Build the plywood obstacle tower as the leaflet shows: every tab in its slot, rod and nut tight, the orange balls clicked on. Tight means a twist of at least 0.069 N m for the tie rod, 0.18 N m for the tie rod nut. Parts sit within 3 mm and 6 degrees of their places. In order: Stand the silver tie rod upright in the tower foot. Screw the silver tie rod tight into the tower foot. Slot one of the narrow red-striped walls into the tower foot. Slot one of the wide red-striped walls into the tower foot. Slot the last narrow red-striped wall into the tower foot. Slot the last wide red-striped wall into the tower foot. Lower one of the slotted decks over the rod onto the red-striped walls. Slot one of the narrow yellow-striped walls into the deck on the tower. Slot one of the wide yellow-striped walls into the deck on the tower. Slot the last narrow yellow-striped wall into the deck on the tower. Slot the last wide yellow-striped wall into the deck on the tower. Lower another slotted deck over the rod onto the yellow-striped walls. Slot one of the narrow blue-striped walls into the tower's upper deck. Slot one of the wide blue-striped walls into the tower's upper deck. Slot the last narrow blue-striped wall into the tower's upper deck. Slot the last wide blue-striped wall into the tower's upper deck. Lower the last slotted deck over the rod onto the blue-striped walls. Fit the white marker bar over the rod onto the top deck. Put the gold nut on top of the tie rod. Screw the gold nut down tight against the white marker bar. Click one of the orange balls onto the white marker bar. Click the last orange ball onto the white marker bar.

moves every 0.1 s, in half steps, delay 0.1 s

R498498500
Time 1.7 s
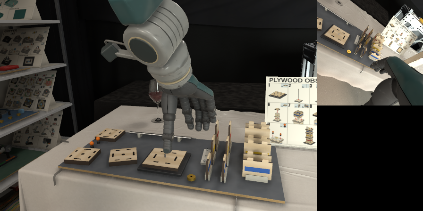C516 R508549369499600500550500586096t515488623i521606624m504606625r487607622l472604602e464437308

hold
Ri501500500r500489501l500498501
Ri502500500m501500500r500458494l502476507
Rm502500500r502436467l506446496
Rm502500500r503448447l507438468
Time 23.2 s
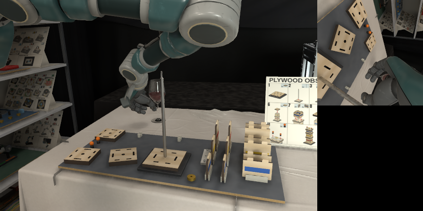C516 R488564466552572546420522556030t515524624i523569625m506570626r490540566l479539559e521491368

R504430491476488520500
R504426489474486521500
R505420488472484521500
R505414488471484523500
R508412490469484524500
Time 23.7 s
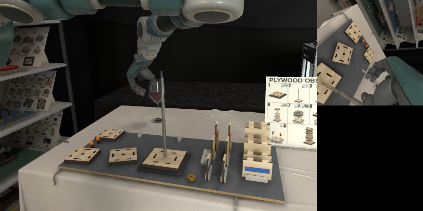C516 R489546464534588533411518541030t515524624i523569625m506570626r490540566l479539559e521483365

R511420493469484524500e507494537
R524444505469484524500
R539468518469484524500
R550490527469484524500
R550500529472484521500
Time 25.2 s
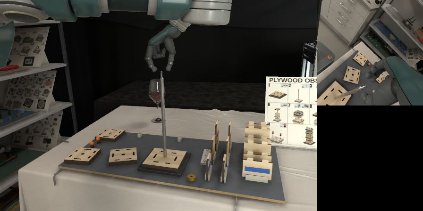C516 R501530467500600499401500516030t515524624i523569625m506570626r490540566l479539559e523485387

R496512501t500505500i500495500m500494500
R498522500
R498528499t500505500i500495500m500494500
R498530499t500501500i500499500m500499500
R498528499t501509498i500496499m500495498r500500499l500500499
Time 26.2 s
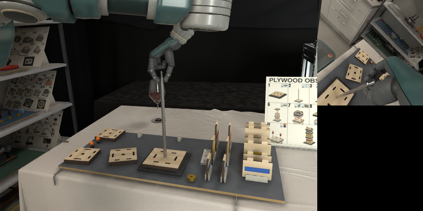C516 R501540468500600499401500516006t516537623i523559624m506557623r490541565l479540558e522488387

Rt499494502i501502501
R496498499500494500500r500500501
R496498499500484500500t500499500
R498498499500454500500e495502540
R498498499500426500500
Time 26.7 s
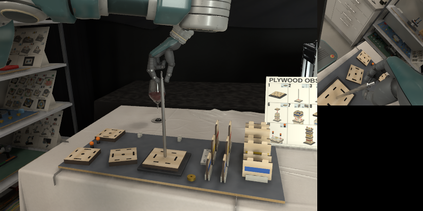C516 R501539467500600499400500508015t515532624i524561625m506561625r490540566l479539560e522488388

R496498501500410500500
R496498501500406500500
R498498499500404498500e482494570
R497498497500404498500e484468563
R497498497500406498500e486448555
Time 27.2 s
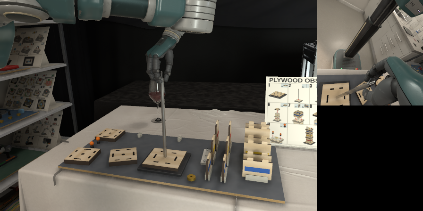C516 R501539468500600500426500433014t515532624i524561625m506561625r490540566l479539560e519489406

R497498497500406500500e487438548
R498498499498406500500
R498498499498412499500
R498498499500444498500
hold
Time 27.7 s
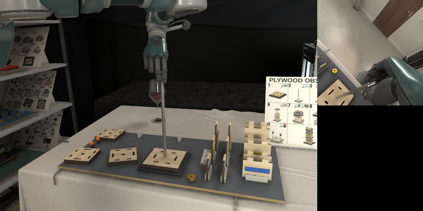C516 R501539468500600499498499400014t515532624i524561625m506561625r490540566l479539560e515478416

R499498496500498500500
hold
R496500499t500502500i500497500m500497500
Rt500504500i500495500m500495500
R496500499500502500500
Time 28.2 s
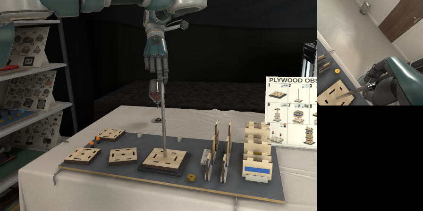C516 R501539467500600499501499400012t515533624i524560625m506560625r490540566l479539560e515477416

R498498499500508500500t500504500i500495500m500495500
R498498499500516500500t500499500i500495500m500499500
R498498499500528500500i500495500
R498500499500544500500t500503499i499499499m500497499
R498500499500570500500t501509498i499498498m500495498r500500498l500500498
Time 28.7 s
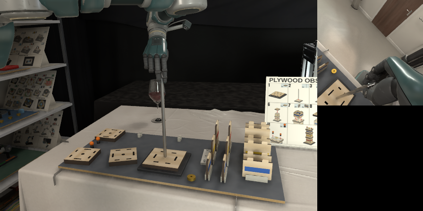C516 R501539467500600499486499401006t515534624i524553626m506557626r490540566l479539560e516478416

R496500499502592500500r500500497l501500497
R496498499500604500500t501509498i499497499m500494498
R496498499500606500500i499496499m499494497r500500497l501501497
R496498499500606500500r500500497
R496498499500606500500l500500498e522472427
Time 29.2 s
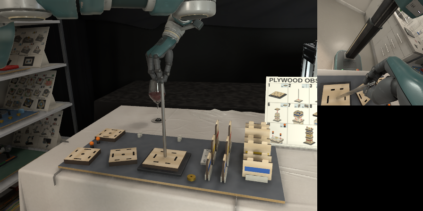C516 R501539467500600499416499446003t515537624i524554625m506556626r490540563l479540556e519481407

R496498499500606500500r500500497l500500498
R496498501502606500500
R496500499502606500500t500508497r500501497l500501498
R496500501502606500500
R496500501500604500500m500496499r500501498l500501498
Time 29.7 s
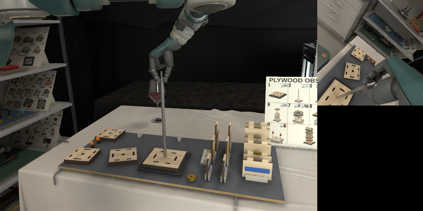C516 R501539467500600499407500537002t515537624i524553625m506555625r490541559l479540553e523478384

R496498501500602500500
R499498502502594500500
R499498502502584500500t501511496i498495498m500496498r499501499l500501499
R499498502502580500500t501513496m500495498
R498500500500578500500
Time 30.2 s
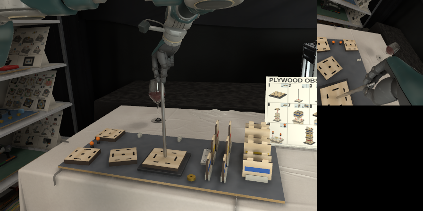C516 R501539467500600499466501594002t515536624i524553625m506554625r490542557l478542551e522478366

R498500500500576500500r500501499
R498500500500578500500
R499500502500584498500t500513495
R499500502498590499500
R500500500498598499500
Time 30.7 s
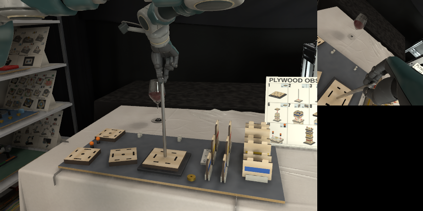C516 R500539467499600500543500590002t514537624i523553625m506554625r490543556l478542551e522479369

R500500500498604499500
R500500500498608499500
R500500500498602499500
R500500500498566499500
R500500498498526499500
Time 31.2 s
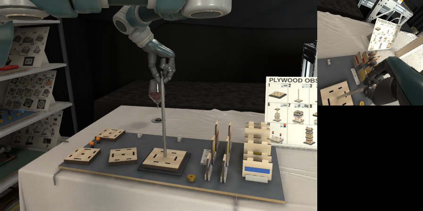C516 R501539468499600501595501532002t514536624i523552625m506554625r490543556l478542551e523481388

hold
Re498456511
hold
hold
R500498498498496499500t502511497i500497499m500496498
R500498498498484499500t501504499i500499499m500499499
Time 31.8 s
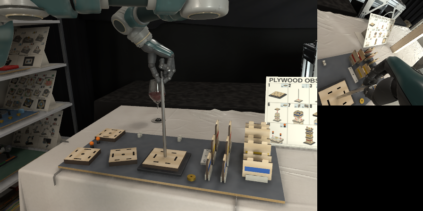C516 R501539468499600501596500527002t513536624i523552625m506554625r490543556l478542551e522482391

R500500498498448500500t500499500i500501500m500501500
R500500498500412500500t500499500m500502500
R500500498500392500500t500498499i500502500m500502500
R497500497500390500500t499498500i500503500m500502500
R498500499500398500500t499498499i500504500m500503500
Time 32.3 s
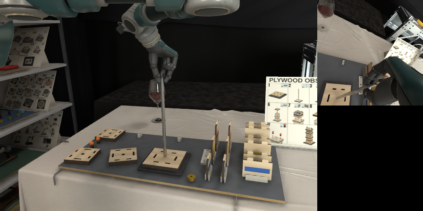C516 R501540468499600500561501579007t514533624i523554625m505556625r490543556l478542551e523481376

R498500499500408500500
R500500498500416500500t501500500i500504500m500504500r500500503l501498503
R500498498500420500500i500504501r500499504l500499503
R500498498502422501500m501502500r500498507l500499504
R498498500502422501500r500499504l500499502
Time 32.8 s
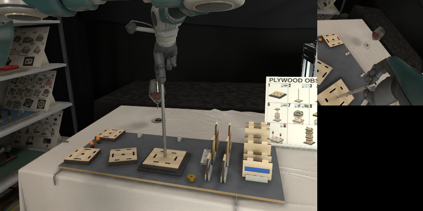C516 R501539468500600499487501599014t514532624i523560625m506561625r490542559l478541554e521479364

R498500499500420502500t501500500r500500504l501498504
R496498499500418500500r500500502e508500543
R498498499500410500500r500500502l501499503
R498498499500398500500r500500502
R496500499500390500500r500500502l500500502
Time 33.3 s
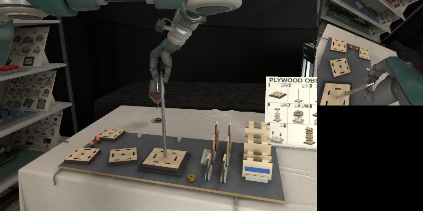C516 R501539468500600499422500563014t515532624i523561626m506561625r490541564l479539558e523480373

R496498499500388500500r500499501e497508601
R498498499500388500500
R497498497500388500500
R497500497500388498500e481500595
R497500497498388499500
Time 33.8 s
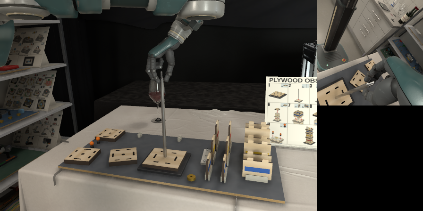C516 R501539468499600500405499469014t515532624i523561626m506561625r490540566l479539560e521482396

R500498498499388496500
R498500499499388496500e478474565
R498500499499388496500
R500498498500390498500
R499500496498420499500
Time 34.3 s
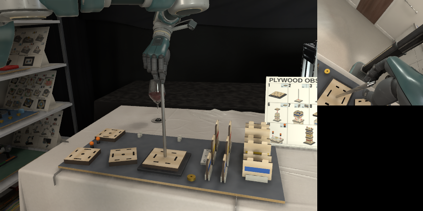C516 R501540468499600500475500403014t515532624i523561626m506561625r490540566l479539560e516478414

R499498496500462498500
R500500498500492498500
hold
Ri500498500m500499500
R496498499t500503501i500495500m500495500
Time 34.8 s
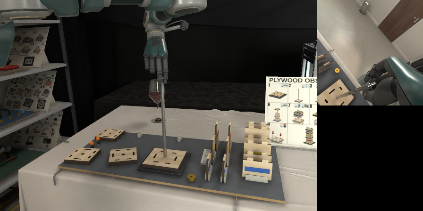C516 R501540468500600500501500400014t515532624i523561626m506561625r490540566l479539560e515478416

Ri500494500
R496498499500506500500t500504500i500494500m500495500
R498498499500512500500t500506500i500494500m500495500
R498500499500524500500t500506500i500499500m500500499
R498500499500538498500t500505498i499497498m500498498
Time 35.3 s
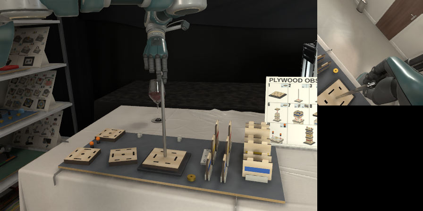C516 R501539467500600499495499400005t515535625i524554626m507557626r490540566l479539560e515478416

R496500499500562498500t501509496i499495497m499495497r500501498l501501498
R496500499502586500500t502513495i498493497m499492497r500500497
R497498497502602500500l501500497
R497498497500606500500i498493498r500500497l501500497
R496498499500606500500t503513495i498492497r500500497
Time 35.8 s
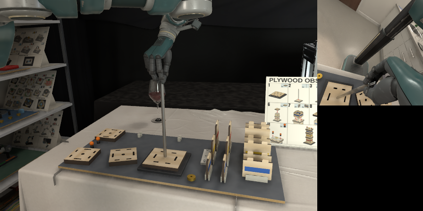C516 R501540467501600499432500427002t514537624i523554625m506556625r490540563l479539557e518481410

R496498499502606500500r500500497l500500498
R496498499502606500500r500500497l500500498
R496498499500606500500l500500498
R496498501500606500500r500501497l500501498
R496498501502606500500
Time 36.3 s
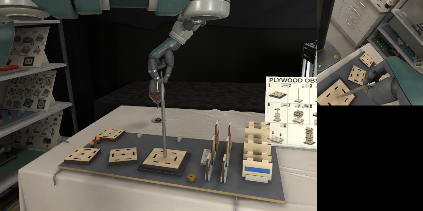C516 R501540467500600498401500514002t515537624i523554625m506555625r490540559l479540554e522482390

R496498501502604500500
R496498501502604500500t501514495r499501499l500501498
R497498503502596500500
R497498503502586501500
R497498503502578501500r500501499l500501499
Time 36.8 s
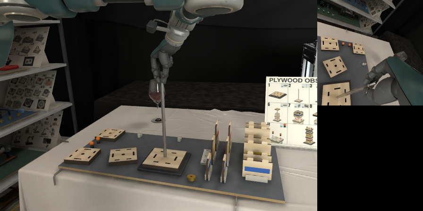C516 R501540467500600499449501586002t515537624i523553625m506554625r490541557l478541551e522480369

R496498501500576500500
R498498500500576498500
R498498500500578498500
R499498502500582500500
R499498502500586500500
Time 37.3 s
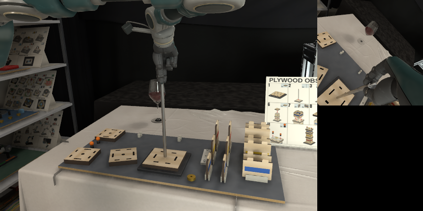C516 R500540467499600500516500599002t514537624i523553625m506555625r490542556l478542551e521480364

R499498502500594498500
R500498500498602499500e510490584
R500498500498606499500
R500498500498608499500
R500498500498582499500
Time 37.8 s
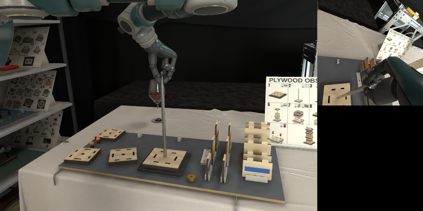C516 R500540468498600501585501552002t514537624i523553625m506555625r490542556l478542551e523480381

R500498500497540497500
hold
R500498498498502499500
Rt503514496i499494498r500501500
R500498500498498500500t501507498i499497499m500498499
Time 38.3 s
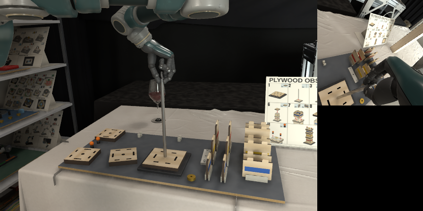C516 R501540468500600501596500527002t514537624i523553625m506555625r490542556l478542551e522481391

R500498500498492500500t500500499i500501500m500501500r500499500
R500498500500462500500t500499500r500499500
R498498499500424500500t500499500i500502500m500502500
R497498497500398498500t501499500i500503500m500502500
R497498497500390498500t500498500i500504500m500504500
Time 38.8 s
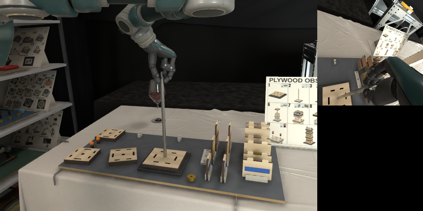C516 R500540468499600500580501560007t514533624i523554625m506557625r490542556l478542550e523481383

R498500499500396500500t500498499
R498500499500406500500m500502500
R498500499500414500500t501501500i500504500m500501500r500500503l500498504
R500500498500418502500r500499503l500499503
R500500498500422502500r500499507l501498506
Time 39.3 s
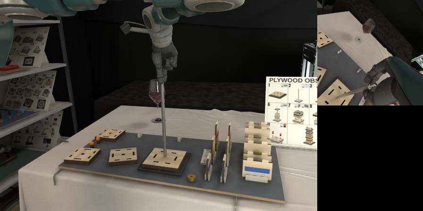C516 R500540468500600499507501600013t514532624i523559625m506560625r490542558l478541552e522479365

R498498500500424502500t501500500m501501500l501499502
R498498500500422502500l500500502
R496498501500418502500r500500502l500500502e506500536
R496500499502412500500r500500502
R496498499502402500500
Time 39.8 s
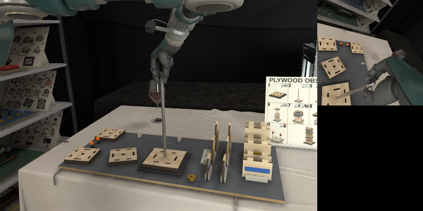C516 R501540468499600499440501580014t515532624i523561625m507561625r490541564l478540557e522479369

R498500499500394500500l500500501e505506583
R498498499500388500500l500500501
R498496499500388500500r500500501
R495498497500388500500l501500501
R497500497500388498500e482502599
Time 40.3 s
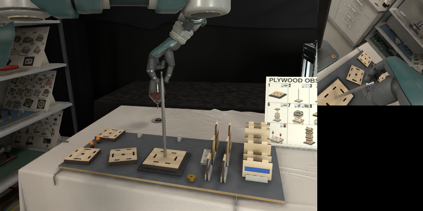C516 R501540468499600500401499487014t515532624i523561625m507561625r490541566l478540559e522481395

R497500497499388496500
R498498499497388497500l500499501e476494582
R498500499497388497500e476484573
R500498498500388498500
R499498496500388498500
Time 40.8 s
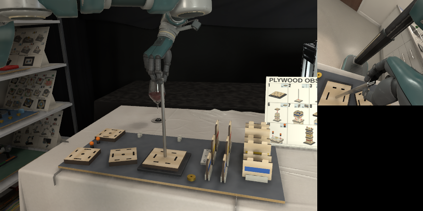C516 R501540468500600500449500414014t515532624i523561625m507561625r490541566l479539560e518480411

R499500496499404496500
R500498498499446496500
R500498498500482498500
hold
R498500499
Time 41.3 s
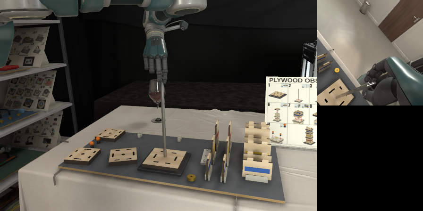C516 R501540468500600500501500400014t515532624i523561625m507561625r490541566l479539560e515478416

hold
hold
R495496497
hold
hold
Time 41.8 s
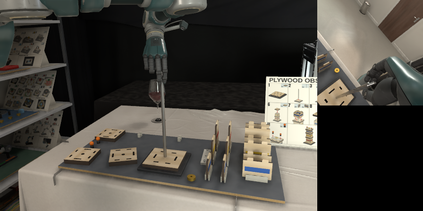C516 R501539467500600500501500400014t515532624i523561625m507561625r490541566l479539560e515478416

hold
Rt500503500i500497500m500496500
R498498499500502500500t500504500i500496500
R498498499500508500500m500495500
R498500499500514500500t500504500i500496500m500495500
R497500497500528500500t500499500i500496500m500495500
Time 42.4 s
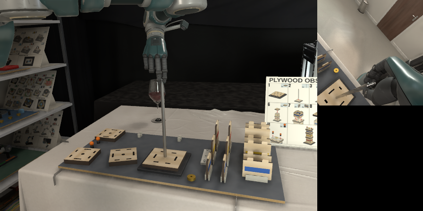C516 R501539467500600500497500400007t515535624i523558625m507557625r490541566l479539560e515478416

R497500497500544498500t499500500i500499500m499500500
R496500499500570500500t501506498i500499499m499498498r500500499l500501499
R496500501500592500500t502513496i499498499m499497498r500500497l501500497
R498498499500604500500t502516495i499495498m500494497
R497498497500606500500t502513496m500495498r500500497l501501497
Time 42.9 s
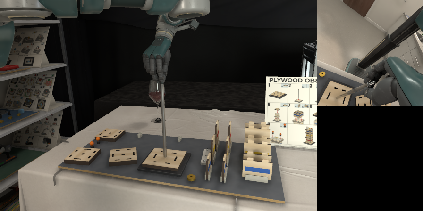C516 R501540468500600499442499418004t515537624i524557625m506554624r490541564l479539558e517480412

R495498497502606500500i499493497r500500497l501501497
R495498497502606500500t503512496
R495498497502606500500t503513496r500500497l500500498
R493496497500606500500r500500497l500500498
R493498497500606500500
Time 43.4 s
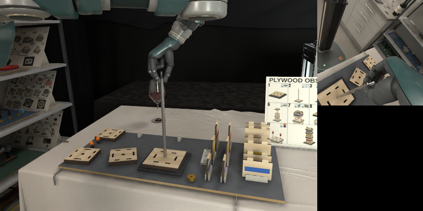C516 R501540468501600499400501500002t514537624i524556625m506553624r490541560l479540554e522482394

R493498497502606500500r500501497l500501498
R493498497502604500500
R493498497502600500500
R492498500502592500500
R492498500502582500500r499501499l500501499
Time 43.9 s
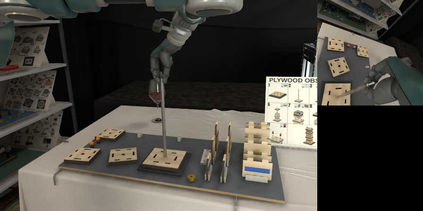C516 R501540467500600498440501580002t514537624i524556625m506553624r490541557l479541552e522481371

R492498500502576500500
R492498500501576498500
R492498500501576498500
R492498502500576498500
R494498501500580500500t504513495r500501499
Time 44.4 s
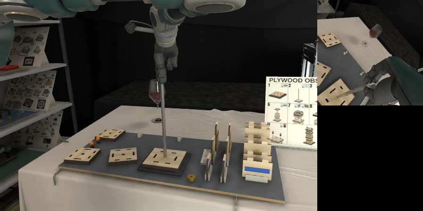C516 R501540467499600499507501600002t514537624i524556625m506553624r490542556l478542551e521480364

R494498501501586498500
R494498501501594498500e509492566
R495498503500602498500
R497498503499606496500
R497498503499602496500
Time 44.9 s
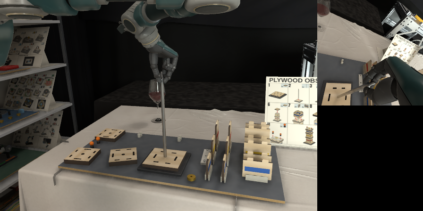C516 R501540467498600500578502562002t515537624i524556625m506553624r490543556l478542551e523479377

R497496503499568496500
R496496501500528498500
Re499456515
Re498454511
Rt505513496i498493498
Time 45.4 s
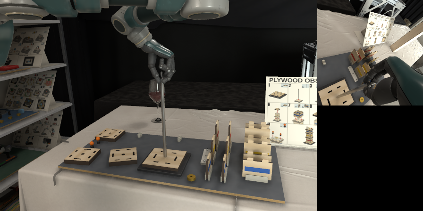C516 R500540467499600501597501526002t515537624i524556625m506553624r490543556l478542551e522482391

hold
R497498503500498498500t504511497i498494498m500498499
R499498502500494498500t501504499i500498499m500499500
R497498503500484500500t499500500i500500499m500501500
R497498503500450500500t500499500i501501500m500502500
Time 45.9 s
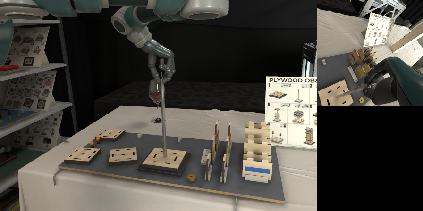C516 R501540467499600500596501528003t515536624i524556625m506552624r490543556l478542551e522482391

R497498503500412500500t500499499i500502500m500503500
R496498501502392500500t500498499i500503500m500504500
R496496499502388500500t501499499i500502500
R496496499502398500500
R496496499502408500500m500501500
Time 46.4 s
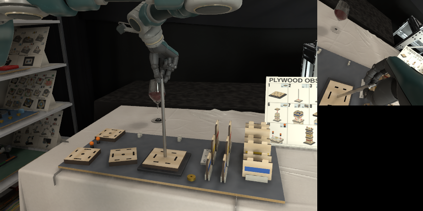C516 R500540468499600498539502592010t515533623i524559625m506557624r490543556l478542551e522479369

R496498499502416500500
R498498499502420501500t500501500m500499500
R498498499502422501500m500499500
R498498499502420500500
R496498499502418500500
